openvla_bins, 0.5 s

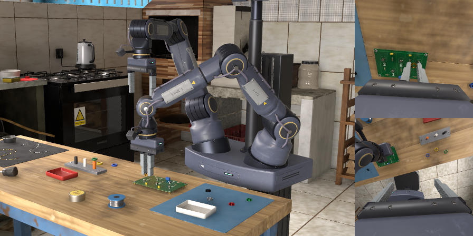R -130 -98 1713, -1 98 20, -68 -15 72, 110. L -101 182 1593, 0 98 20, -80 -12 59, 16. Camera 533, 1 -98 -19

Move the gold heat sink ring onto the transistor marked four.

128 128 128 128 128 128 255 122 136 135 127 127 129 0
